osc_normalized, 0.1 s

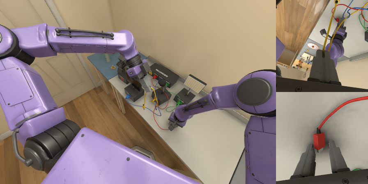R 408 -122 23, 0 0 -100, 20 98 0, 30. L 385 85 362, -23 -60 -76, 97 -17 -16, 3. Base. Camera 118 28 710, 54 22 -81, 38 -92 0

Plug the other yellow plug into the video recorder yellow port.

[0.000, -0.001, 0.069, 0.019, -0.008, 0.014, 0.37, 0.000, 0.000, 0.000, 0.000, 0.000, 0.000, 1.00, 0.000, 0.000, 0.000]
